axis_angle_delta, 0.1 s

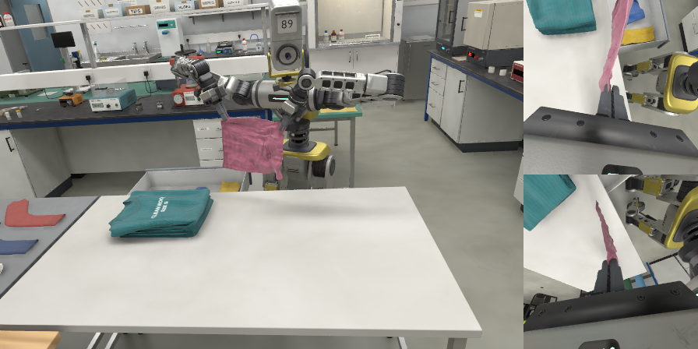R 328 -146 1151, -3 40 -92, -100 -7 0, 2. L 321 104 1123, -1 -49 -87, -100 2 0, 2. Base. Camera 1541 699 1571, -78 -45 -42, -46 88 -8

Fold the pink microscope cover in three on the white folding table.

right position: -0.6 -0.2 -0.8; rotation: 0.38 0.05 -0.92 3.5; gripper: 0.0
left position: -0.1 0.7 1.5; rotation: 0.97 -0.05 0.26 3.8; gripper: 0.0
